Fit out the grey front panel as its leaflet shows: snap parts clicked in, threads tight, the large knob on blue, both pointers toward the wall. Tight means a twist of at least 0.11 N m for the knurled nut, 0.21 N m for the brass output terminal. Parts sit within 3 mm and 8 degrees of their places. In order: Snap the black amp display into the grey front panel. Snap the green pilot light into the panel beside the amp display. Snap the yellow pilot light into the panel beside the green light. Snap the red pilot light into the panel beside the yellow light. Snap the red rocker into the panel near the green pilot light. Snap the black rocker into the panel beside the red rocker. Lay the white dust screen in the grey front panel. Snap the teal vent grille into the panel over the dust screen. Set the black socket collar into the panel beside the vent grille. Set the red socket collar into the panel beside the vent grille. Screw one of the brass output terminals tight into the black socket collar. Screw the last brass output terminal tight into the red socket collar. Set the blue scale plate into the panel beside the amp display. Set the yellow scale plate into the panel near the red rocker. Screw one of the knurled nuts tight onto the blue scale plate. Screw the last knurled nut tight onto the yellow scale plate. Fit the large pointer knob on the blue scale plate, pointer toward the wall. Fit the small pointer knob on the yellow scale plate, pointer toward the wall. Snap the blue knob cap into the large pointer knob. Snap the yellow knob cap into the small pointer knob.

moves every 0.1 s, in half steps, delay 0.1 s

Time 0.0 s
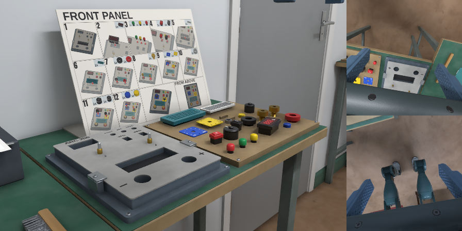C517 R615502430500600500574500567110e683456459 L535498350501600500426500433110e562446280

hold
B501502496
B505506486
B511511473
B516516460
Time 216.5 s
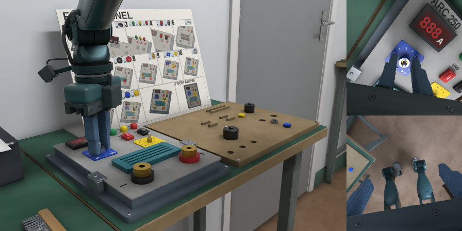C517 R628502460500600500599500514110e701456447 L461562393500600499517501599024e496471336

L500500502500390500500
L500500500500390500500
L500500500500392500500
L500500500500392500500
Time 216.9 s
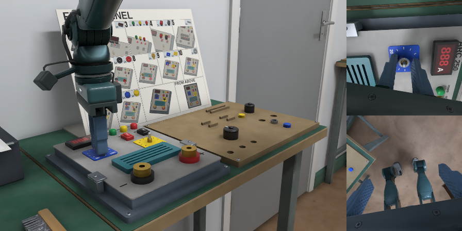C517 R628502460500600500599500514110e701456447 L461561393500600499439501579024e496470337

L500500500500392500500
L500500500500392498500
L500500500500390498500
L500500500500390500500
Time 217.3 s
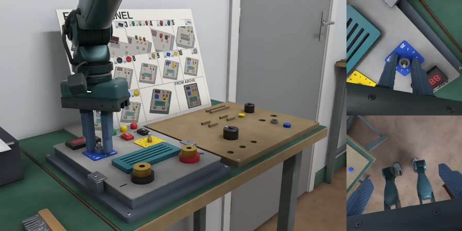C517 R628502460500600500599500514110e701456447 L461562393501600500400501509024e495469338

L500500500500392500500
L500500500500392500500e500502500
L500500500500392500500
L500500502500392500500
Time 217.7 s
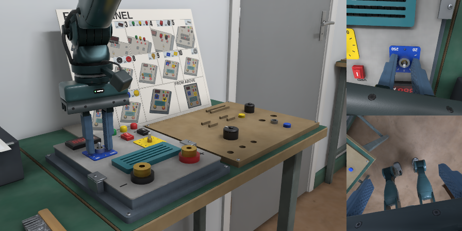C517 R628503460500600500599500514110e701456447 L461562393500600500427500432024e496469338

L500500500500392500500
L500500500500392498500
L500498500500390498500
L500500500500390500500
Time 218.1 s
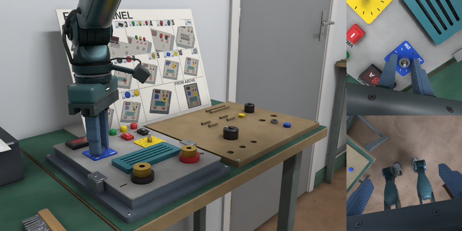C517 R628502460500600500599500514110e701456447 L461561393501600499500499400024e496468339

L500500500500392500500
L500500500500392500500
L500500500500390500500
L500500500500390500500e500500500
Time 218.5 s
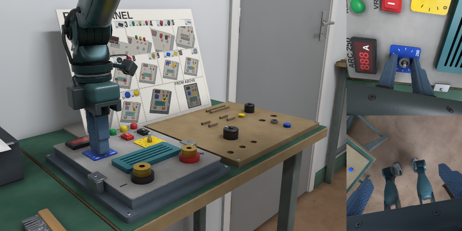C517 R628502460500600500599500514110e701456447 L461562393501600499574499433024e496466340

L500500500500400500500
L500500500500418500500
L500498500500444500500
L500500500500474500500
